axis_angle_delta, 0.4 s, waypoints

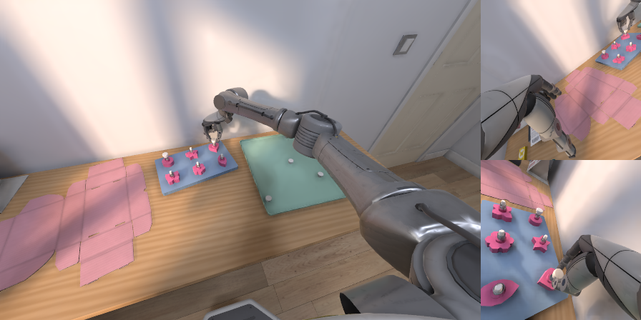R 808 -69 81, 0 0 -100, 49 87 0, 9, tips 15 32 134, 17 67 136, 7 48 68, -11 46 60. L 380 500 325, 0 0 -100, -100 0 0, 104, tips 9 10 133, 25 -112 135, 7 -113 135, -11 -113 131. Base. Head -15 44. Camera 134 -19 597, 69 -18 -70, -26 -97 0

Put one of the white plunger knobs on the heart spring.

right position: 0.0 0.0 -0.3; gripper: 1.1; thumb: 0.0 -0.1 0.0; index: 0.0 0.1 0.0; middle: 0.0 0.0 0.0; ring: 0.0 0.0 0.0
left position: 0.0 0.0 0.0; rotation: 0.71 -0.70 -0.04 0.1
base: 0.0 0.0 0.0
